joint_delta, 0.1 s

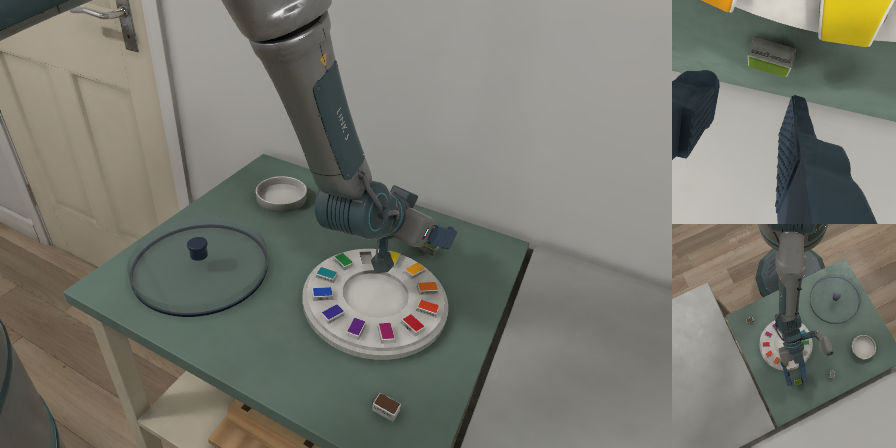R joints 52 63 96 -29 -36 12, 540 -545 831, 70 -43 -58, 53 85 0, 43. Torso joints 236. Base. Camera -150 -476 1336, 79 9 -60, 14 -99 4

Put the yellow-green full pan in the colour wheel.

R501501498494500503500 B500500500
